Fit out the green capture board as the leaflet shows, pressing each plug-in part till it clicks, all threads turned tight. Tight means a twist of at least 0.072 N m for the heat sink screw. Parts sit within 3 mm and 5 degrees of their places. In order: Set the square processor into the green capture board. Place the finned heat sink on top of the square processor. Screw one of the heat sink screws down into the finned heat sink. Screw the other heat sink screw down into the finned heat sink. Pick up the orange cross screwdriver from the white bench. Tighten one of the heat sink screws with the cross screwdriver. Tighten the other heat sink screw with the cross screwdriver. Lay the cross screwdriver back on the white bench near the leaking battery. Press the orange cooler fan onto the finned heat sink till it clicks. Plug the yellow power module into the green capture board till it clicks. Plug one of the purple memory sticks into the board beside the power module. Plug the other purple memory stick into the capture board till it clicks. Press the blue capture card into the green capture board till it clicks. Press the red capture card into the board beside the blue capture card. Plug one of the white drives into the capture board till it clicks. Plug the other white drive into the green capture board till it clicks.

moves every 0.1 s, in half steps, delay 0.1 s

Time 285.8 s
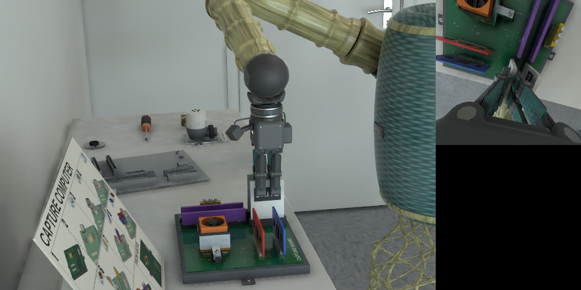C518 R526629574500600499488501599006e508536687

hold
hold
hold
hold
hold
R500488500
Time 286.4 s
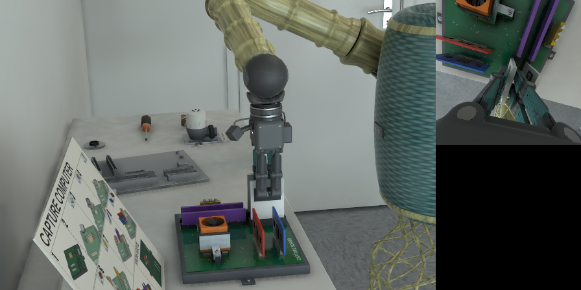C518 R527629574501600499488501599016e508537687

R500472500
R504452501e509480507
R511438501e512474511
R524424502e518464511
R535420505500500500540e523460511
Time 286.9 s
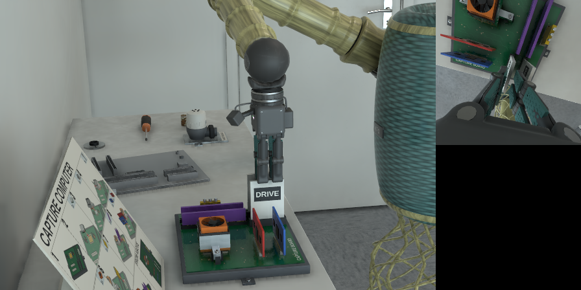C518 R527622574501600499488501599016e510532689

R537426504500500500540e522462509
R530442502500500500540e518470504
R520462502500500500523e511480502
R511478502e507490502
R504490501e504496499
